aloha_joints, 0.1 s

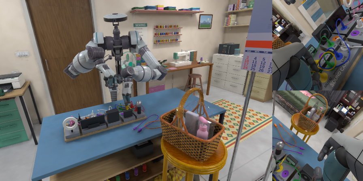R joints 78 29 -45 85 52 -78 12, 860 -116 247, -1 0 -100, 90 44 0, 9, tips 24 37 134, 26 79 135, 9 54 93. L joints 64 24 -57 100 22 -81 47, 746 -7 74, 4 5 -100, -99 17 -3, 0, tips 24 -48 133, 27 -69 136, 9 -55 85. Torso joints 519. Base. Camera 1792 -116 576, -92 16 -35, 19 98 -4
[1.121, 0.420, -1.002, 1.744, 0.388, -1.416, 0.816, 0.00, 0.024, -0.048, 0.133, 0.027, -0.069, 0.136, 0.009, -0.055, 0.085, 1.364, 0.505, -0.783, 1.482, 0.905, -1.370, 0.211, 0.07, 0.024, 0.037, 0.134, 0.026, 0.079, 0.135, 0.009, 0.054, 0.093, 0.519, 0.000, 0.000, 0.000]

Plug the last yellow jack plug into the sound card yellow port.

[1.111, 0.418, -1.007, 1.731, 0.379, -1.400, 0.815, 0.00, 0.025, -0.053, 0.131, 0.028, -0.064, 0.134, 0.009, -0.055, 0.083, 1.366, 0.503, -0.783, 1.479, 0.906, -1.370, 0.210, 0.07, 0.024, 0.037, 0.134, 0.026, 0.079, 0.135, 0.009, 0.054, 0.093, 0.519, 0.000, 0.000, 0.000]
